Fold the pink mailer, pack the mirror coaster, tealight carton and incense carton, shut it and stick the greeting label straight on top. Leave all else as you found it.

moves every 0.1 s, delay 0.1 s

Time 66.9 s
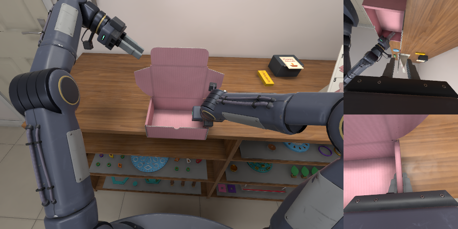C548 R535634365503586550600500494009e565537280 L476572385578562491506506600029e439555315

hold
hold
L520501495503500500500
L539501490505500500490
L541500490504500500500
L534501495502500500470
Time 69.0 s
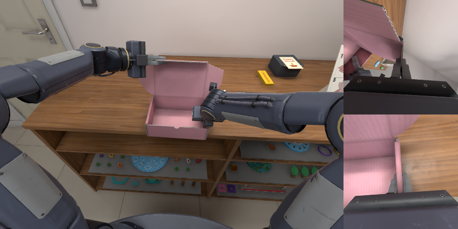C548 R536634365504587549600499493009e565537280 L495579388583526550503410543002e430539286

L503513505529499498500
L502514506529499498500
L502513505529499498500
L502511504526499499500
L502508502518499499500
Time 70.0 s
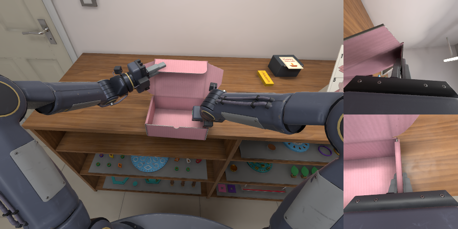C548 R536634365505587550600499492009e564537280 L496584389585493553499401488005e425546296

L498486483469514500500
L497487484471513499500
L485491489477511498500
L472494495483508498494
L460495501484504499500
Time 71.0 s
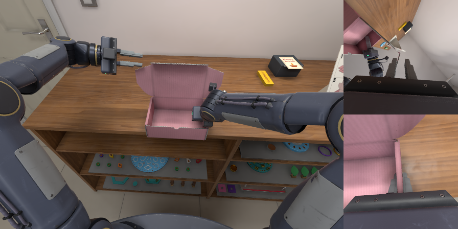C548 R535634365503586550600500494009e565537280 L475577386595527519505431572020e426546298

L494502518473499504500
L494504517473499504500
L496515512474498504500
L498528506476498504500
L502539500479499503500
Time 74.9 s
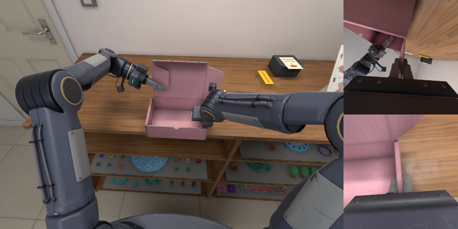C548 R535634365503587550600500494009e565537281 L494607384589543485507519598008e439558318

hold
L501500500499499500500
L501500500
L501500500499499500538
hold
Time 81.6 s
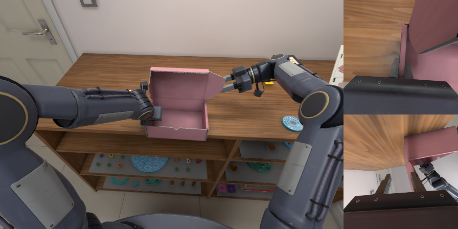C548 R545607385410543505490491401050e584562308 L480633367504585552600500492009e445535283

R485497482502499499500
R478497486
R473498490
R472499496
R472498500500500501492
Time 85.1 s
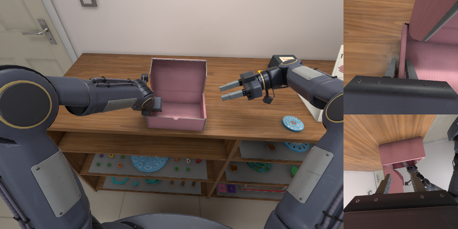C548 R549606374410544504491490401050e587555299 L480633378504585552600500493029e447538291

hold
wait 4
R499498499 L500499499
R499493499e499495502 L500494499e503494501
R500486499e499487502 L500487499e503486501
R500480499e499481502 L500480499e501481501
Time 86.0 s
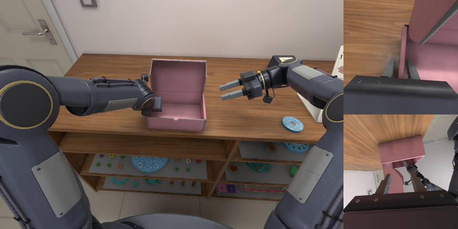C548 R549606374410543504491490401050e587556298 L480633378504585553600500493030e447539290

R499476499e499480501 L499476499e499480500
R499474499e500479500 L499473500e498479499
R499477498e500481501 L499477499e500480501
R500480499e500482502 L500480499e501481502
R500481499e500482502 L500481499e501481502
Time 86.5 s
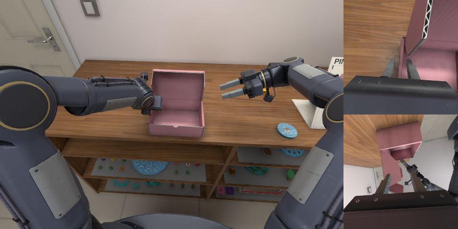C548 R549604374410544504491490401050e586555298 L480631378504585553600500493030e447539290

R499481499e500482502 L499481499e501481502
R499479499e500481501 L499479499e500480501
R499479499e500481502 L500479499e501480501
R500479498e500481501 L500479499e500480501
R500480498e500482501 L500480499e500481501
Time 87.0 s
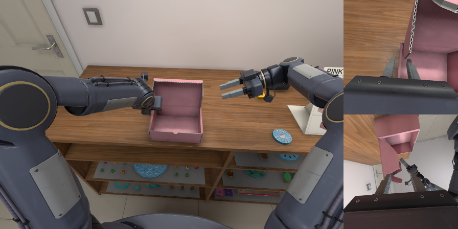C548 R549604374410544504491490401050e586555298 L480631378504585553600500493030e447539290

R499480499e500482502 L499481499e500481501
R499484499e500483503 L499484499e502481503
R499490499e501487504 L499491499e504485504
L500496499
hold
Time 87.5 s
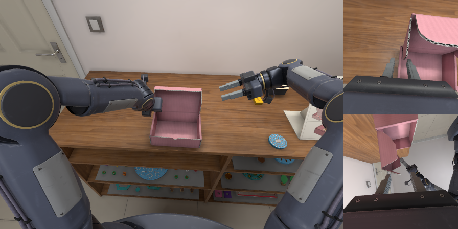C548 R549606374410544504491490401050e587555298 L480634378504585553600500493030e448538290

hold
hold
hold
R524512494512494488540 L487500482495500500500
R549525490523489476540 L475501468490500501500
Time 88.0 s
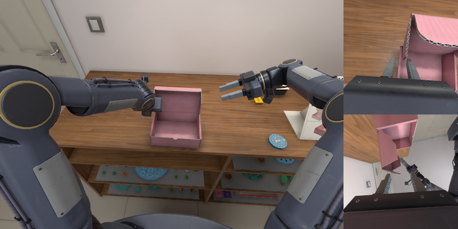C548 R550607373411546504492493401050e587555298 L479633377504585552600500493030e448538290

R557527489527487473540 L470500477487500501500
R559528490528486472540 L469501495485500501500
R557529492526485472540 L473502517486500501500
R555530491524483472538 L478501529488500501500
R552532491522480472500 L487500520493500500500
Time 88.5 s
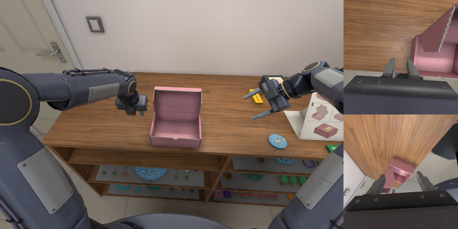C548 R582623369442580517527538412087e590550290 L464634375502596530600500493030e438539291

R549533491520478472500 L495499505
R546533491517476472500
R543533492514474472500 L500499499
R543535493512472471500
R541533493511472472500
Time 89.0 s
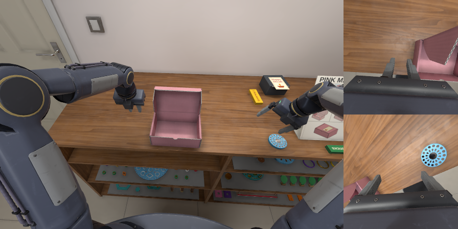C548 R609642364478593529581534451104e593549285 L462634379502597526600500493030e438542297

R540532493509471473500
R537529493508472474500
R521517496505484484500
R506505498
R500499499500499499500
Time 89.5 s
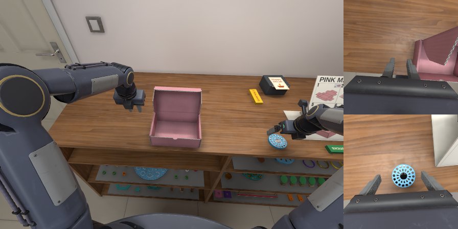C548 R626656362502593538600500494104e598552284 L462634379502597526600500493030e438542297

R499499499
hold
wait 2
L498499499
hold
hold
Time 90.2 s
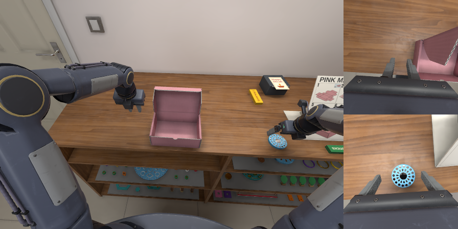C548 R626656362502593537600500494104e598553285 L462634379502597526600500493030e438542297

hold
R503511497
R505523496
R504526497
R501521498500500500494
R500515498
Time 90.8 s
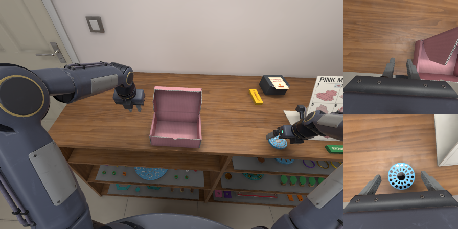C548 R628664361502593537600500494104e601556287 L462634379502597526600500493030e438542297

R499508499
R499503499
R499500499501500500494
hold
R499499499500500500494
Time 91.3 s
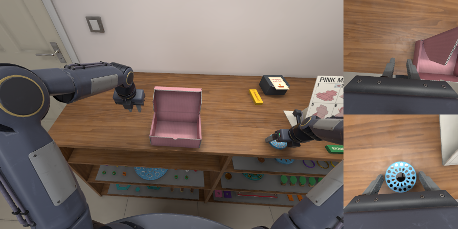C548 R628669361502593538600500494092e603559289 L462634379502597526600500493030e438542297

hold
R499499499500500500494
hold
R500499499500500500494
hold
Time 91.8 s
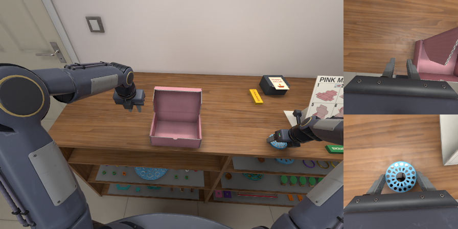C548 R628669361502593538600500494080e603559289 L462634379502597526600500493030e438542297

hold
R495475499
R488452499500500499494
R471454499 L498499499
R454468499500500500500
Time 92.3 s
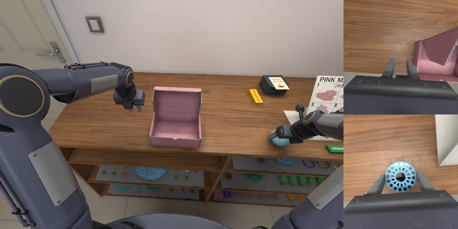C548 R625659361503593538600500494077e598553285 L462634379502597526600500493030e438542296

R446478499
R444483498
R442485498
R441485499
R442486499
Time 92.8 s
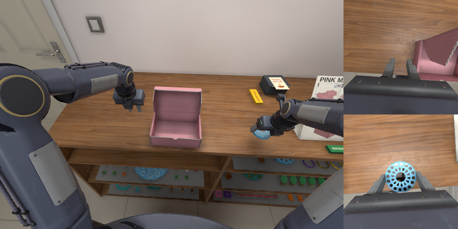C548 R597647360503593538600499494077e584542279 L461634379502597526600500493030e438542297

R441487498
R442490498
R441493498
R442497498500501501500
R442499499
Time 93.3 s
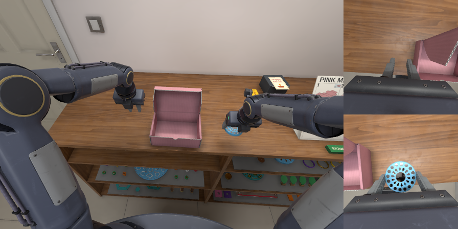C548 R565641360503593537600499494077e570537277 L462634379502597526600500493030e438542297

R440501499
R442502498
R442503498
R442503499500500500500
R444504507
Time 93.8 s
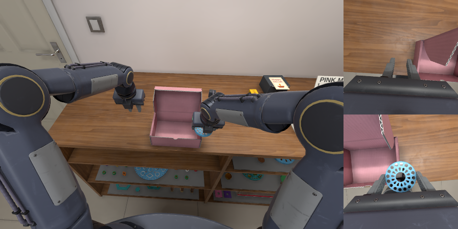C548 R533642360503593537600500493077e553537282 L462634379502597526600500493030e438542297

R452508516
R471519529
R492530539
R503540538
R505544531
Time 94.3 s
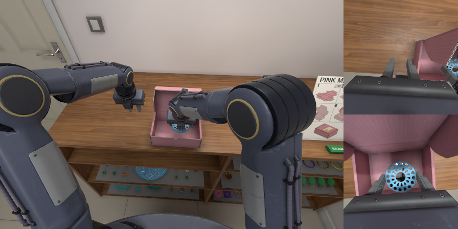C548 R512651372504593537600499492077e536546296 L462634379502597526600500493030e439542297

R504534519
R503522510
R502511505
R502506503500500500517
hold
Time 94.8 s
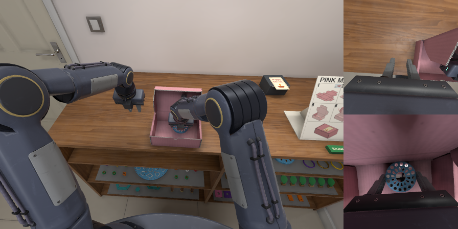C548 R513668382503593537600500493077e532558308 L462634379502597526600500493030e439542296

hold
R501499499
hold
hold
hold
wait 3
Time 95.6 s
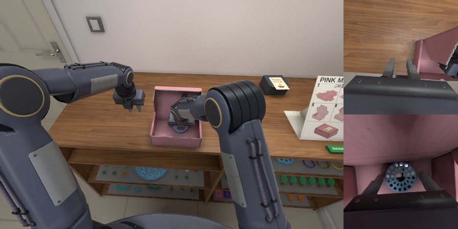C548 R514668383503593537600500493094e532559309 L462634379502597526600500493030e439542296

R501499498
hold
R501499499
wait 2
R500479488 L472499501
R499458476 L443499503
R497451470 L431498502
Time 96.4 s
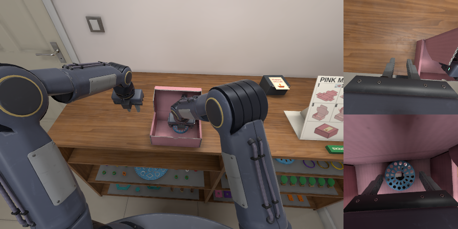C548 R514665380503593537600500493094e533556306 L457634379502597526600500493030e436542296

R498456468 L438499502
R499465461500500500500 L461500502
R503476457500500500494
R523488476498499500500 L501498499
R546497501496499500500
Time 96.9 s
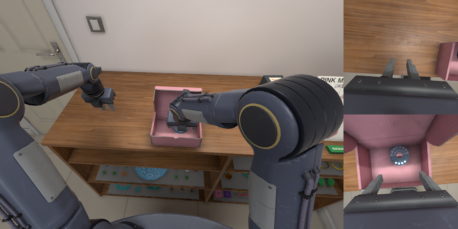C548 R513644362503593538600500493094e540540285 L432634381503597526600499493030e428544294

R557501513495498500500
R558501514495498500494
R556500513496498500500
R556500512496498500493 L500499498
R558500513495498500500
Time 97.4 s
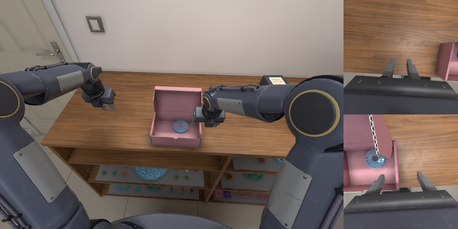C548 R541644366501595530600500497083e558540289 L432634381502597526600500493030e428544294

R553500512496499500500
R532500507498499500500
hold
R500499499
hold
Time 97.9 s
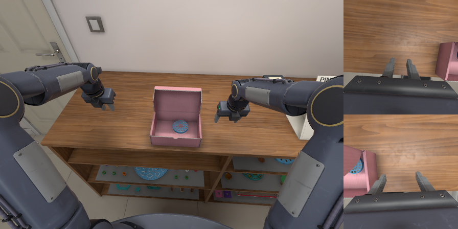C548 R562644371500597524600500499076e569544292 L432634381502597526600500493030e428544294

hold
hold
L501499499
L502499499
hold
hold
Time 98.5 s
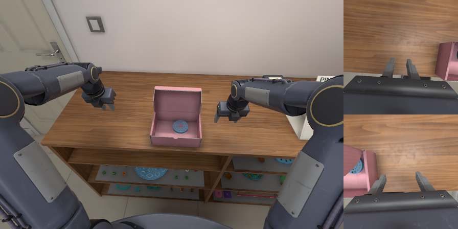C548 R562644371501597524600500499076e569544292 L432634381502597526600500493030e428544294

hold
B504498500
B514493501
B527487501
B538481501
B545477501
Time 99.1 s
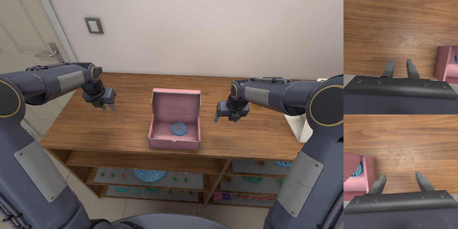C548 R562644372501597525600499499076e570544293 L432634381502597526600499493030e429544296

B548476501
B547477501
B538481500
B529485500
B515492500
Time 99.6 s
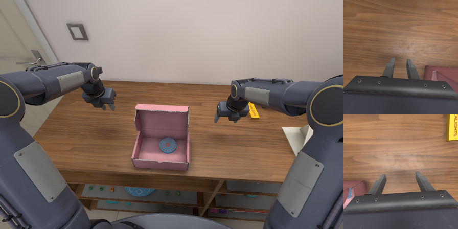C548 R562644371501597524600500499076e569544291 L432634380502597526600500493030e428544293

hold
hold
hold
hold
hold
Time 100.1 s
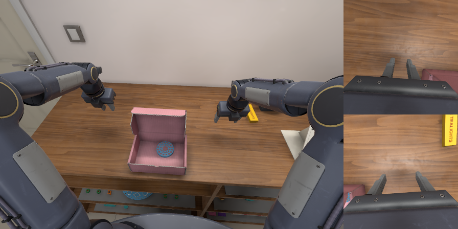C548 R562644371501597525600499499076e569543292 L432634381502597526600500493030e428544294

hold
hold
R518504512
R536509526
R544512532 L501500500
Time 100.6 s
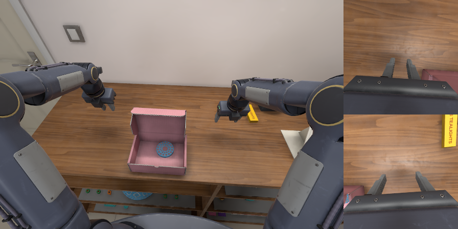C548 R565645374501597525600499499076e570545294 L432634381502597526600500493030e428544295

R543510531
R542509529
R541510529
R541510529
R543510530
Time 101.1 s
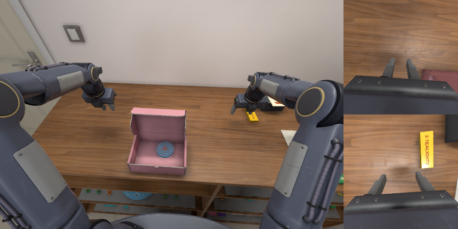C548 R588651391500597524600500499076e579559307 L432634381502597526600500493030e428544294

R542510530
R539510528
R523506517
R507500505
hold
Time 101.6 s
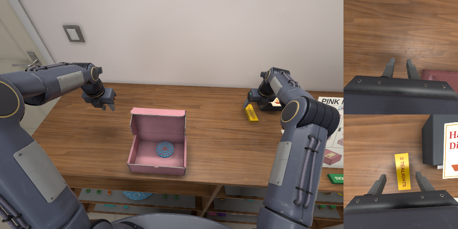C548 R608657405500597524600500499076e586579318 L432634380502597526600500493030e427544294

hold
R499499499500500500500
hold
R501506498
R504518497500499500500
